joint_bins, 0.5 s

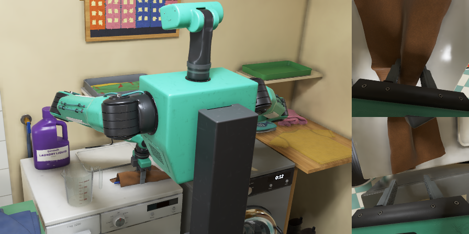R joints 50 53 -83 118 51 -61 -22, 472 -181 69, 20 25 -95, 98 -1 21, 60. L joints 78 11 -120 97 64 -61 4, 482 -11 23, 12 -1 -99, -99 6 -12, 39. Torso joints 801. Base. Camera -1005 691 991, 80 -47 -38, -49 -87 5

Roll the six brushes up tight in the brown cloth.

128 128 128 128 128 128 128 139 131 127 121 147 88 117 167 84 129 128 128 128
